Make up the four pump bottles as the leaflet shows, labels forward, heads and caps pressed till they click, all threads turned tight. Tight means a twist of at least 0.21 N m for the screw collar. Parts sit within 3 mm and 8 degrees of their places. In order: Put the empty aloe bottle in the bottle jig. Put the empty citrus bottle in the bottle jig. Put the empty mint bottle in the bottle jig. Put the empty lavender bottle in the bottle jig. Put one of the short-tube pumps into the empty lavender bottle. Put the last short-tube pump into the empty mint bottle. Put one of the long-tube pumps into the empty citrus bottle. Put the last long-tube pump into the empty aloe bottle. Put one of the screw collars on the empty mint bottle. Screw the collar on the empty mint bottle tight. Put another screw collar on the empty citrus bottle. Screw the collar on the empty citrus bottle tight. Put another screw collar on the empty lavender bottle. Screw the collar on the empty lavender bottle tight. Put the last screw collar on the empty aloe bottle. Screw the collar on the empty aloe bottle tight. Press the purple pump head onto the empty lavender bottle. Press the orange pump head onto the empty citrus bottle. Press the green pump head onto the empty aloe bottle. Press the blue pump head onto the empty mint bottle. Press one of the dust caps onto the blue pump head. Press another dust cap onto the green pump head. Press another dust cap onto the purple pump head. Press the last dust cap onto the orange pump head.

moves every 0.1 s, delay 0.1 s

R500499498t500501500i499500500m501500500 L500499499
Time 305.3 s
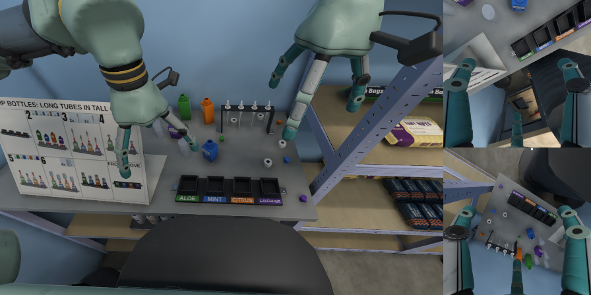C549 R535546314500600500400500502142t500418647i571541647m429541647e600496289 L464573312500600500600500499142t500582647i571459647m429459647e396530308

R506496489500499500500t500509500i492496500m508496500
R515491474500498500500t500512500i490494500m510494500
R527484457500497500500t500511500i491494500m509494500e528498471
R536478442500496500500t500508499i491495499m509495499e536498459
R541475435500496500500t500506500i491495500m509495500e539500453
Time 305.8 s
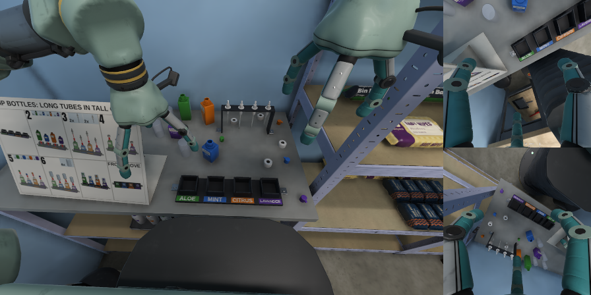C549 R540543306500600500400500500123t500431647i560535647m440535647e604495285 L464573312500600500600500499142t500582647i571459647m429459647e396530307

R541475434500495500500t500505500i491495500m509495500e537502451
R537478440t500506500i490494500m510494500e532504456
R530482450500496499500t500507500i490494500m510494500e525505464
R521488465t500508500i490494500m510494500
R511493480t500508500i490494500m510494500
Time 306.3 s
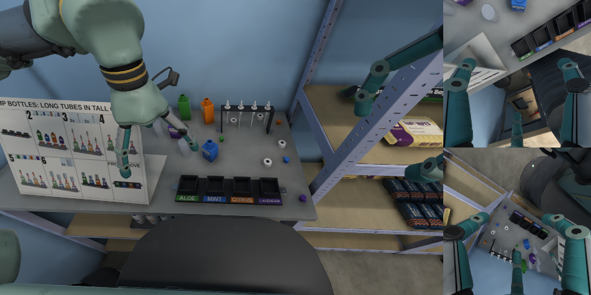C549 R554535284499600501400499495094t500441647i546526647m454526647e618496268 L464573313500600500600500499142t500582647i571459647m429459647e396530308

Rt500508500i490494500m510494500
R501498496t500508500i490494500m510494500
Rt500508500i489494500m511494500
Rt500511500i491495500m509495500
Rt500512500i495497500m505497500
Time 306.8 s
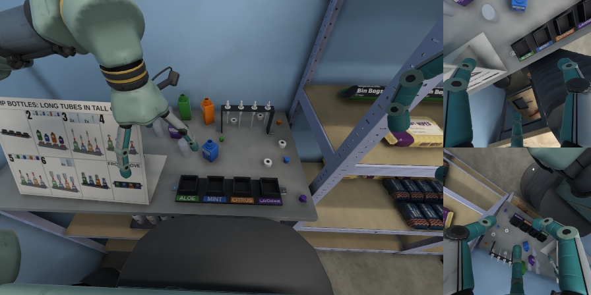C549 R557534281500600500400500494063t500453647i531518647m469518647e621497264 L464573313500600500600500499142t500582647i571459647m429459647e396530308

Rt500512500i497498500m503498500
R499498498t500502499i498499499m502499499
R499497497t500508498i487493496m513493496
Rt500505500i499500500m501500500
Rt500504501i502501501m498501501
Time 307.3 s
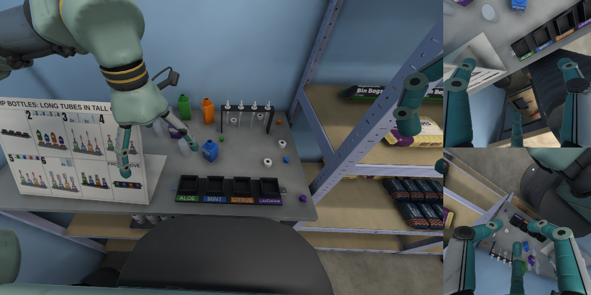C549 R557533280500600500400500494040t500466646i522513645m478513645e621497264 L464573313500600500600500499142t500582647i571459647m429459647e396530308

Rt500500501i502501501m498501501
Rt500501500i503501500m497501500
Rt500501500i502501500m498501500
hold
L500498499
R499494499e500495502 L500493498e500495500
R499485499e500487502 L500485498e500486500
R499475499e499477501 L500475498e500477500
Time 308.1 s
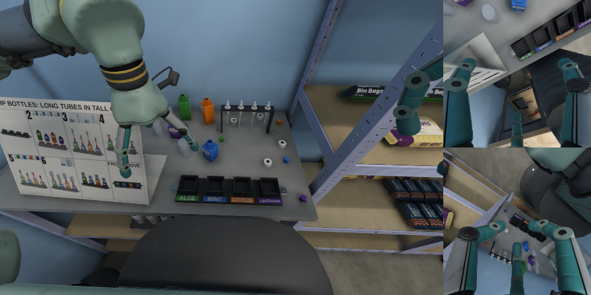C549 R557533280500600500400500494045t500469647i526515646m474515646e621496264 L464573313500600500600500499142t500582647i571459647m429459647e396530308

R500467498e498471500 L500467499e500470500
R500465498e499469500 L499465499e500469500
R500466498e499469500 L499466499e500469500
R499469499e499470501 L499469499e500471500
R499475499e501473503 L500475499e500475501
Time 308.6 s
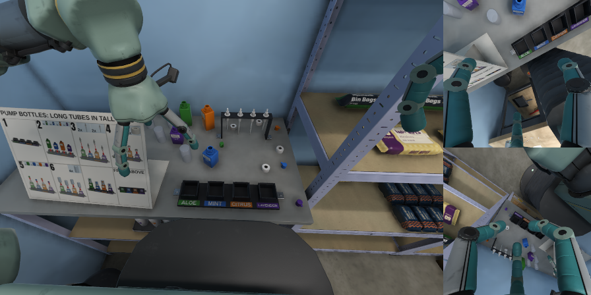C549 R557532280500600500400500494045t500469647i526515646m474515646e620496263 L464571313500600500600500499142t500582647i571459647m429459647e396529308

Re501482504 Le500483501
hold
hold
R500498499
hold
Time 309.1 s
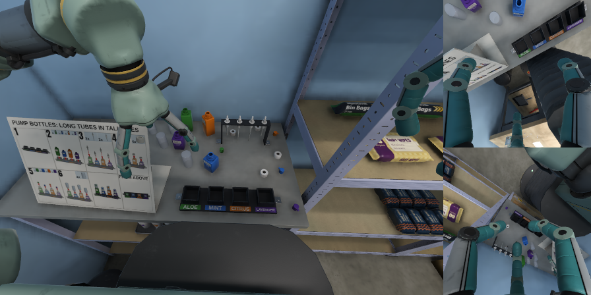C549 R557533280500600500400500494045t500469647i526515646m474515646e621496264 L464573313500600500600500499142t500582647i571459647m429459647e396530308

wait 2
B500500499
B500500489
B500500471
B500500455
L501498498 B500500448
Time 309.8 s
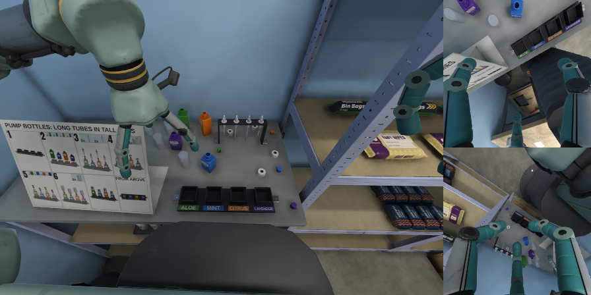C549 R557533280500600500400500494045t500469647i526515646m474515646e621496264 L464573313500600500600500499142t500582647i571459647m429459647e396530308

B500500452
B500500465
B500500484
hold
hold
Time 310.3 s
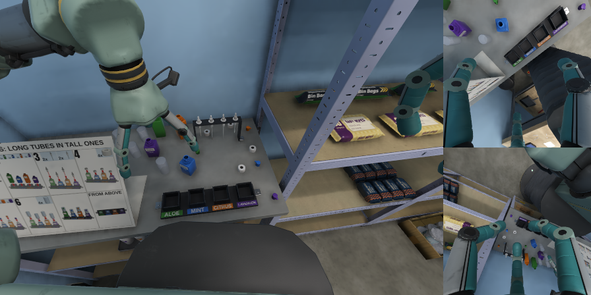C549 R557533280500600501400500494045t500469647i526515646m474515646e620496264 L464572312500600500600500499142t500582647i571459647m429459647e395530308

hold
hold
hold
L500499500500498500500t500499500i499501500m501501500
L495502511500489500500t500491500i492505500m508505500
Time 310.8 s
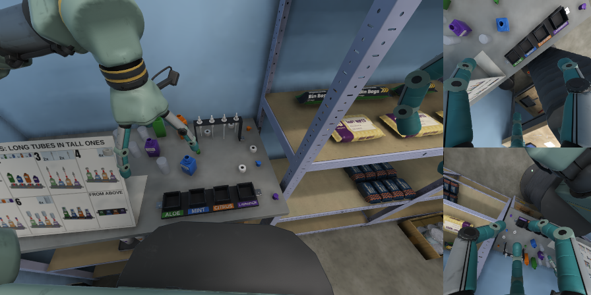C549 R557533280500600500400500494045t500469647i526515646m474515646e621496264 L464573312500600500600500499142t500582647i571459647m429459647e396530308

L489506524501476500500t500488500i490506500m510506500
L482512538501463500500t500489500i490505500m510506500
L479516548501454500500t500492500i491505500m509505500
L476520553501448500500t500494500i490505500m510505500
L476522555502446500500t500495500i490506500m510505500
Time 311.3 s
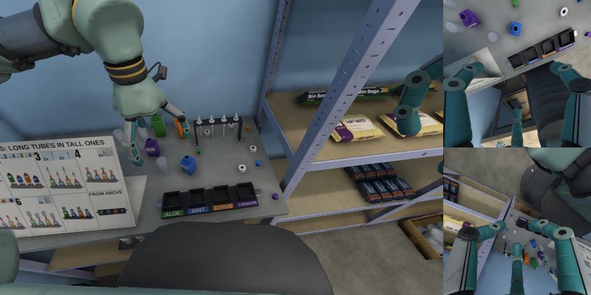C549 R557533280500600500400500494045t500469647i526515646m474515646e621496264 L460576322500600500595500530120t500568647i559466647m441466647e393533307

L475523555502445500500t500495500i491506500m510506500
L475523555502445500500t500493500i490506500m510506500
L475523555502445500500t500492500i490506500m510506500
L476523555502445500500t500492500i490506500m510506500
L476524555502445499500t500492500i490506500m510506500
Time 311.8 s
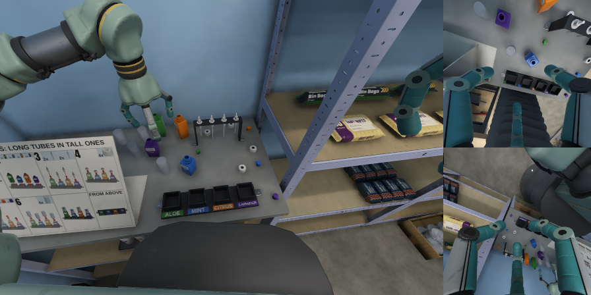C549 R557533280500600500400500494045t500469647i526515646m474515646e621496264 L450585344500600501551499586091t500558647i544475647m456475647e391540307

L476524555503445499500t500491500i489506500m510506500e512525511
L476524555503445499500t500491500i489506500m511506500
L477525554502445499500t500489500i489506500m511506500
L477525554502445499500t500488500i490505500m510506500
L477525554502445499500t500488500i495503500m505503500
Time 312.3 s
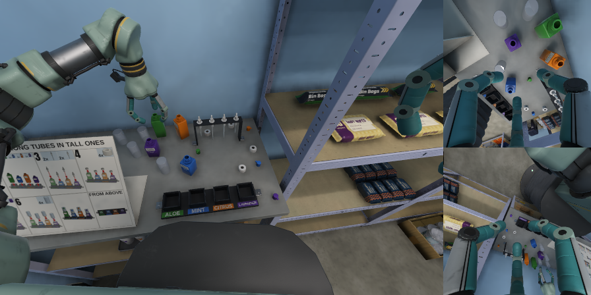C549 R557533280500600500400500494045t500469647i526515646m474515646e621496263 L440594365500600503479497598058t500545647i529483647m471483647e396549311

L477525554503445498500t500487500i496502500m503502500
L477525553502446498500t500496499i495503498m505503498
L479524550502450498500t500488496i484510493m516510493
L481522545502454498500t500497499i498502499m503502499
L485522534502460499500t500489497i491505496m509505496
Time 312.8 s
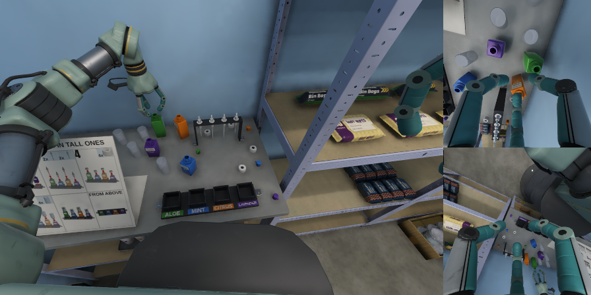C549 R557533280500600500400500494045t500469647i526515646m474515646e621496263 L431604387500600504419497559032t500530646i518489645m481489645e408555318

L490522522502467499500t500501502i508495503m492495503
L495517511502477500500t500501502
L498510504
hold
L500500499501498500500i502499501m498499501
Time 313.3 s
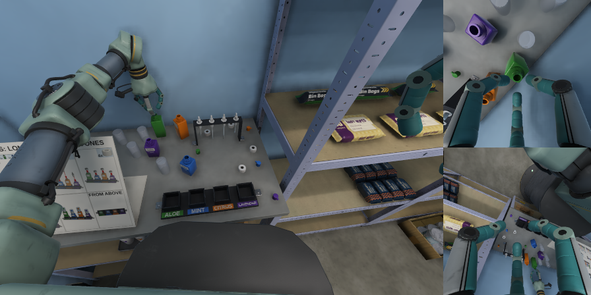C549 R557533280500600500400500494045t500469647i526515646m474515646e621496263 L426612396499600505402498521033t500526647i521488646m479488646e420557322

L500499498
hold
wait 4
L500498497
L500497496
hold
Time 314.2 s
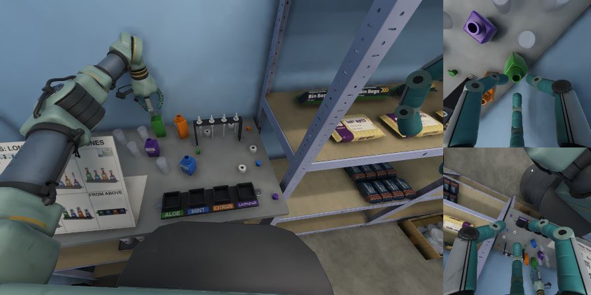C549 R557533280500600500400500494045t500469647i526515646m474515646e621496263 L426613397499600506402498519036t500526647i522487647m477487647e420558322

L500497496
hold
hold
hold
L499506496t500498500i498501500m502501500
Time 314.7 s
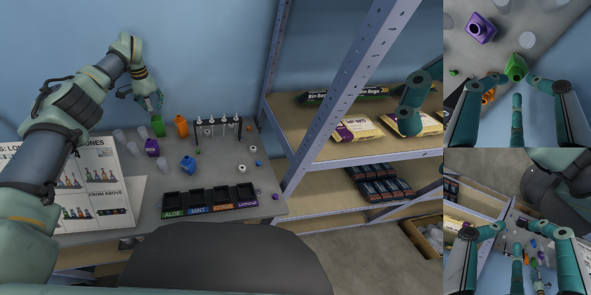C549 R557533280500600500400500494045t500469647i526515646m474515646e621496263 L426612396499600506402498519036t500526647i522487647m477487647e419558322

L499513496t500496499i496502499m504502499
L499518496t500499500i499500500m501500500
L499516497t500496500i497502500m503502500
L499511497t500495500i496502500m504502500
L500507497
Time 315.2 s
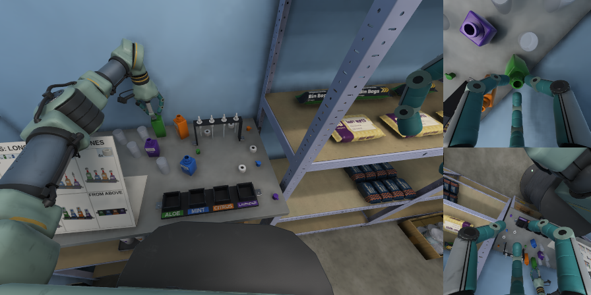C549 R557533280500600500400500494045t500469647i526515646m474515646e621496263 L426617396499600506402498519029t500522647i520488647m480489647e419561322

Lt500495500i496503500m504503500
L500500498t500497499i496502498m504502498
L500493498t500489495i486508493m514508493
L500485498500503500500t500488494i486508492m515509492
L501467496499517501500
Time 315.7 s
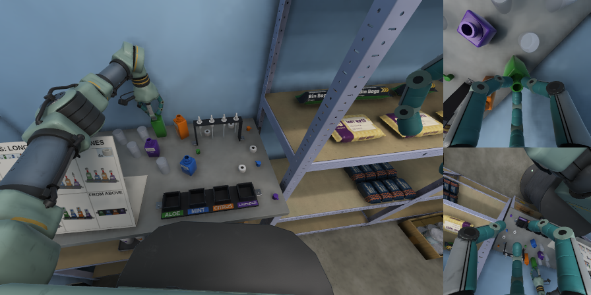C549 R557533280500600500400500494045t500469647i526515646m474515646e621496263 L426618396499600506402498519017t500516646i514492645m485491646e418562321

L502451492499533502500i486508492m514508492
L507445481499544502500
L512448469498549502500i486507493m513508493
L518458456498551502500
L522466446497554502500t500488494i485508492m514510492
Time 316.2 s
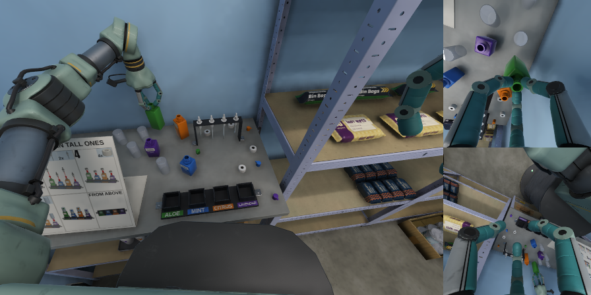C549 R557533280500600500400500494045t500469647i526515646m474515646e621496263 L429601390499600506421496561016t500516646i514492645m486491645e413553320

L524474439497556502500t500486493i483509490m516511490
L525479434497557502500
L524485432497557502500m516510490
L524488431498557501500t500487493
L523492430497557501500
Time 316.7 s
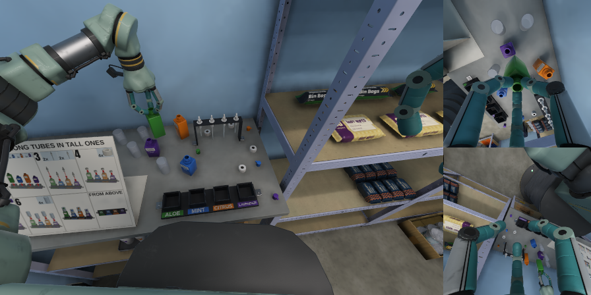C549 R557533280500600500400500494045t500469647i526515646m474515646e621496263 L438592368499600504483496598016t500516646i514492645m486492645e397546312

L523494430497557501500
L522497429497557501500
L521499429497557500500
L521502429498557500500
L521504430498557500500
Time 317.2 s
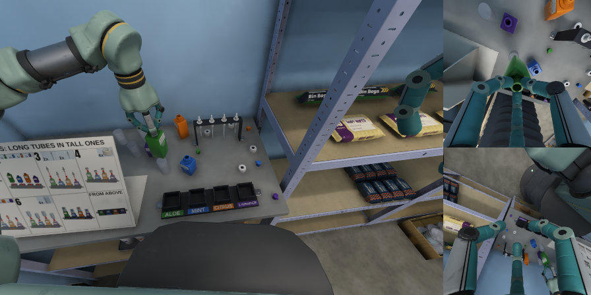C549 R557533280500600500400500494045t500469647i526515646m474515646e621496264 L448591342499600502556499583016t500516645i514492645m486492645e389543305

L521508430498557499500
L520512432497557499500
L517521441497555499500
L513532453498553499500
L509537469498546499500
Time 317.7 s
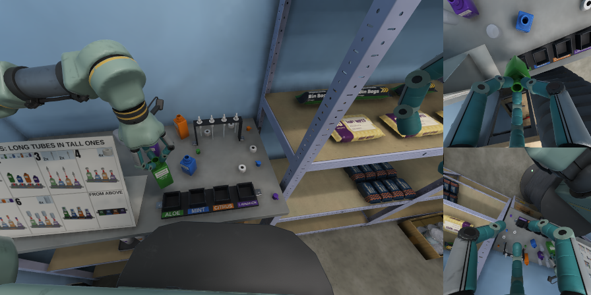C549 R557533280500600500400500494045t500469647i526515646m474515646e621496264 L456596317500600500598500522016t500516645i514492645m486492645e387543304

L505536482498537499500
L502527492499525499500
hold
L500506498500507499500
hold
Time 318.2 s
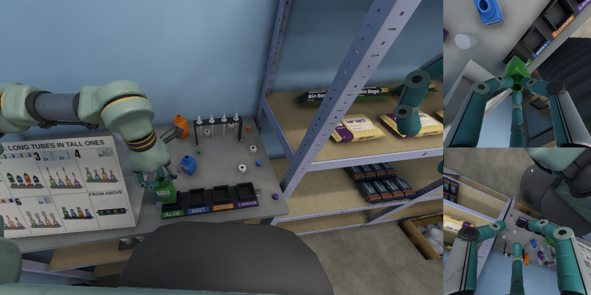C549 R557533280500600500400500494045t500469647i526515646m474515646e621496264 L457607311500600498598499481016t500516645i514492645m486492645e388549305

L500499499500501500500
hold
hold
L500499499
hold
L500500500
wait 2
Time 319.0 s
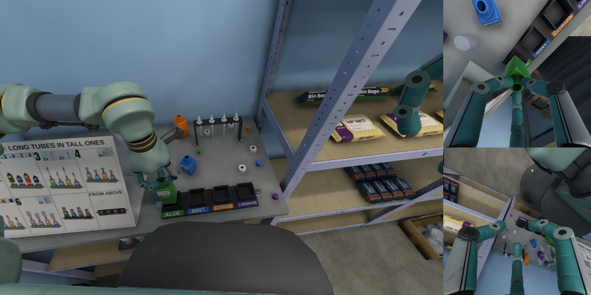C549 R557533280500600500400500494045t500469647i526515646m474515646e621496264 L457608311500600498598499480016t500516645i514492645m486492645e388549305

hold
L499506499499499499500m516511490
L499513500498497499500
L499520499
L500523499499498499500
L500521499
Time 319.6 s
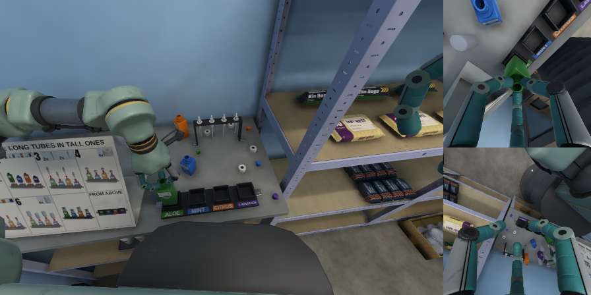C549 R557533280500600500400500494045t500469647i526515646m474515646e621496264 L457611312501600496598498481016t500516645i514492645m486492645e387552305

L500517499
L500510499
hold
hold
hold
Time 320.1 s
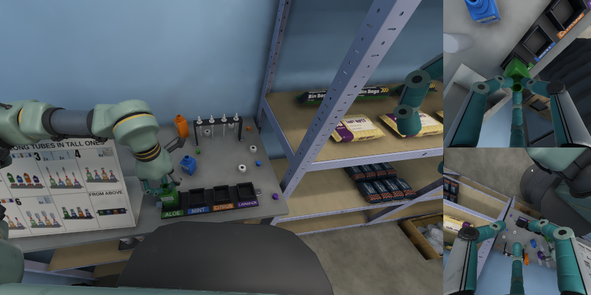C549 R557533280500600500400500494045t500469647i526515646m474515646e621496264 L457617312502600496598497482016t500516645i514492645m486492645e387556304

hold
L499499499t500489495i487508493m513509493
L499498499t500496499i495503498m505503498
Lt500501500i501500500m499500500
L500497499t500502500i502499500m498499500
L500496499t500503500i503498500m497498500
L500494499t500504500i503498500m497498500
L500489499t500511500i509494500m491495500
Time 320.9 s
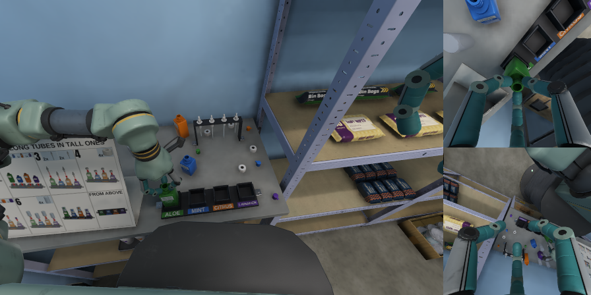C549 R557533280500600500400500494045t500469647i526515646m474515646e621496264 L457617312502600496598498482021t500519646i516491646m483491646e387555304

L499483499500498500500i508495501m492495501
L496474498501485501500i507496501m493496501
L491468497501469501500i504498501
L483466496501457502500t500501500
L475468495501451502500t500501501i501499500
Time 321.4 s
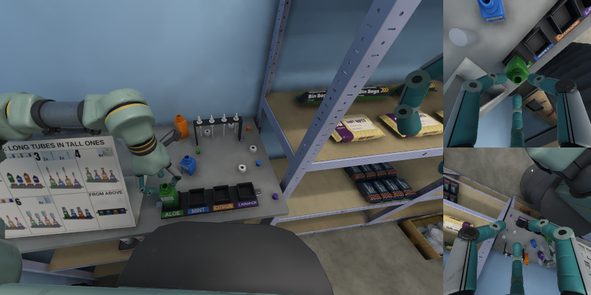C549 R557533280500600500400500494045t500469647i526515646m474515646e621496264 L456610311502600497600498494042t500529646i525486646m475485647e386552304

L470471495501451502500
L469475495502454502500
L473481495501461501500
L478486495501469501500
L486491496501480501500
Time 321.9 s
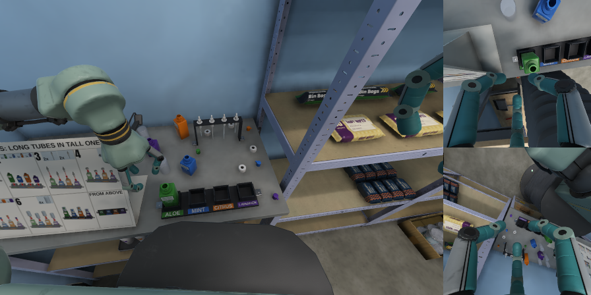C549 R557533280500600500400500494045t500469647i526515646m474515646e621496264 L446600310501600499584500553044t500530647i526485647m474485647e378549295

hold
hold
hold
hold
hold
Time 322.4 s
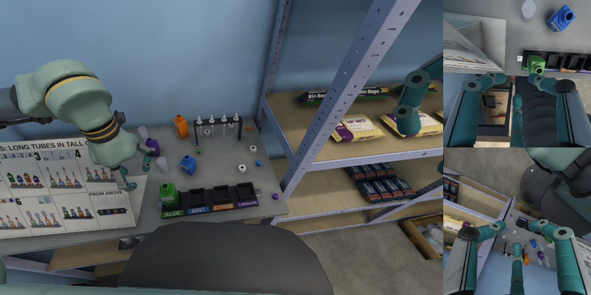C549 R557533280500600500400500494045t500469647i526515646m474515646e621496264 L443598309500600500574500567044t500530647i526485647m474485647e375548292

B501496498
B503485493
B506470486
B508457480
B509450477
